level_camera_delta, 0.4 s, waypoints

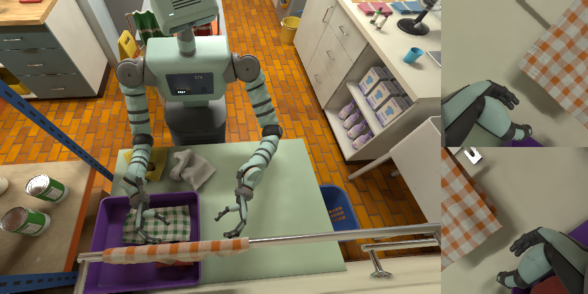R -174 670 87, 92 6 -38, -38 0 -92, 40, tips 13 14 105, 18 66 106, 4 67 105. L 13 671 103, -86 6 -51, -51 0 86, 39, tips 13 -14 104, 18 -66 105, 3 -66 105. Base. Camera 1716, 1 86 50, 100 -1 0

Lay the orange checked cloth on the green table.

R500500500500501499501t500499500m500500500 L502502498500498501501t500501500i500500500m500500500 B500499500
